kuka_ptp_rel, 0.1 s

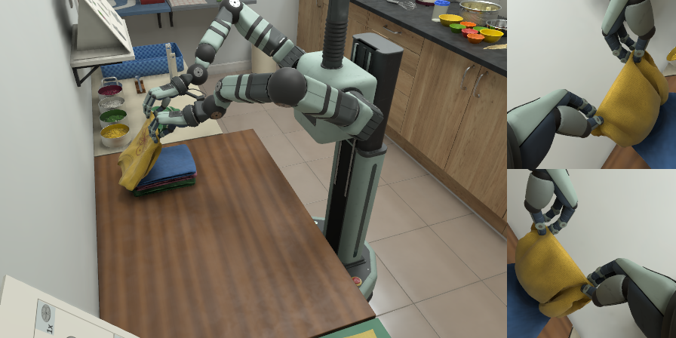R joints 136 37 41 114 21 34 -41, 612 -147 208, 54 8 -84, 81 21 54, 0, tips 16 39 102, 18 52 106, 5 48 106, -11 41 103. L joints 125 13 60 101 41 38 -23, 616 -15 204, 53 -10 -84, -80 24 -54, 0, tips 17 -37 103, 17 -49 106, 8 -47 106, -11 -40 102. Torso joints 648. Base. Camera 686 1022 835, -27 -75 -60, -94 34 0

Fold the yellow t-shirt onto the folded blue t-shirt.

R: PTP_REL {A1 -0.39, A2 0.43, A3 -0.56, A4 1.70, A5 -0.84, A6 2.13, A7 -0.68}
L: PTP_REL {A1 -0.56, A2 0.16, A3 0.06, A4 1.82, A5 0.81, A6 2.13, A7 0.97}
